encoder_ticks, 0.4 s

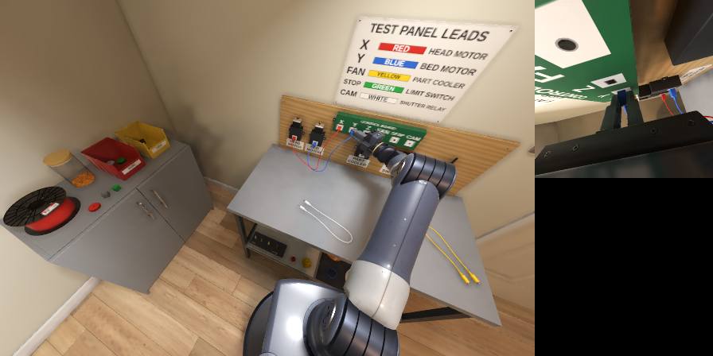R joints 19 69 47 103 67 -30, 804 -44 1050, 71 70 1, 2 0 -100, 12. Torso joints 514. Base. Camera 18 172 1537, 64 16 -75, 25 -97 0
2264,2838,2583,3221,2809,1704,12,514,0,0,2048

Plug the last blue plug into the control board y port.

2264,2835,2589,3222,2808,1701,26,514,0,0,2048
